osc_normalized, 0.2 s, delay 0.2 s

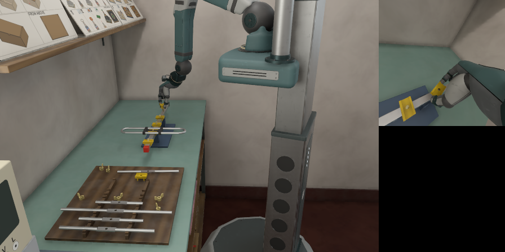R 553 -110 122, 14 21 -97, 83 -55 0, 23, tips 15 20 124, 15 71 126, 7 45 63. Base. Camera -258 1147 623, 43 -82 -39, -89 -46 -3

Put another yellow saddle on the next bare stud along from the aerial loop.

[0.005, -0.011, -0.011, 0.000, 0.000, 0.000, 0.83, 0.000, 0.000, 0.000, 0.000, 0.000, 0.000, 0.000, 0.000, 0.000, 0.000, 0.000, 0.000]
